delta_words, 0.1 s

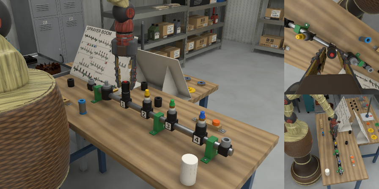R -66 413 964, 0 100 0, -98 0 20, 42. Base. Camera 558, 0 43 90, 100 0 0

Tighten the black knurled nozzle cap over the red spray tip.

R left 1 ccw 29 B500500500
